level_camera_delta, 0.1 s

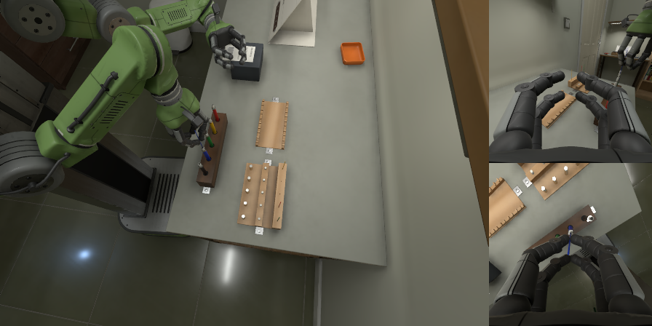R -159 531 291, 10 99 -9, -67 0 -75, 0, tips 18 -8 147, 18 7 147, -18 7 146, -18 -7 147. L -52 527 551, 44 0 -90, -90 0 -44, 18, tips 18 17 147, 18 -17 147, -18 -17 147, -18 17 146. Base. Camera 716, -4 93 37, 100 5 0

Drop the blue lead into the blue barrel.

R500518499500500500501t500502499i500497499m500498499r500502499 L500500500500500500499t500500500i500500500m500500500r500500500 B500500500
